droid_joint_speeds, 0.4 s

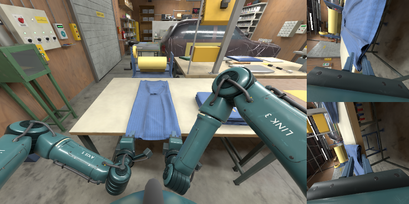R joints 100 0 -143 128 -154 106 66, 420 -97 835, 93 -15 -34, -33 5 -94, 24. L joints 71 32 -117 132 -13 -101 20, 423 99 834, 94 -1 -35, -35 1 -94, 24. Torso joints 316. Base. Head 0 36. Camera 117 0 1260, 81 0 -59, 0 -100 0

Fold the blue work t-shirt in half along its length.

[0.00, 0.01, -0.03, -0.07, -0.04, -0.06, -0.01, 0.83, 0.00, 0.00, 0.01, -0.07, 0.00, 0.06, 0.00, 0.84, 0.000, 0.000, 0.000, 0.000, 0.00, 0.00]
